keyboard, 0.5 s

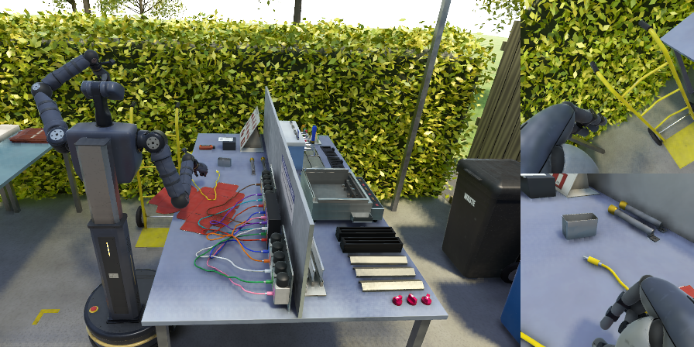R -359 1018 1970, -23 91 35, 84 0 55, 3, tips 15 34 123, 16 60 124, 7 43 73, -10 40 66, -21 39 59. L -894 493 2025, 0 100 0, 6 0 -100, 96, tips 15 12 123, 21 -106 124, 4 -106 125, -13 -107 122, -28 -104 102. Base. Camera 1081, 2 45 89, 100 -4 0

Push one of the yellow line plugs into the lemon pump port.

R> a70 f17 w59 i9 e6 j5 z7 thumb 0 -5 2 index -1 4 2 middle 0 0 2
